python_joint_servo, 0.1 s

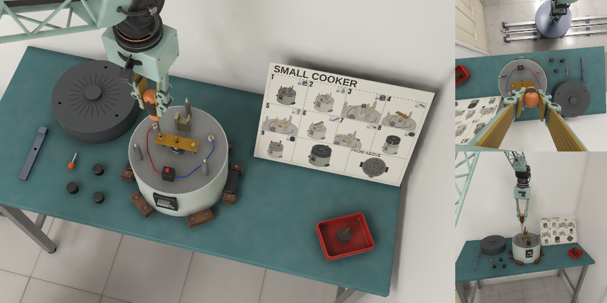R joints 28 33 93 0 55 165, 731 -373 1118, -1 1 -100, 22 97 1, 32. Torso joints 146. Base. Camera 167 -679 2141, 43 10 -90, 24 -97 0
arm.servo_j([0.490, 0.576, 1.618, 0.005, 0.964, 2.874])
arm.gripper.move(0.032)
torso.move(0.146)
base.move(0.000, 0.000, 0.000)

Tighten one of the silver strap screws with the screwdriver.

arm.servo_j([0.491, 0.580, 1.617, 0.009, 0.966, 2.872])
arm.gripper.move(0.000)
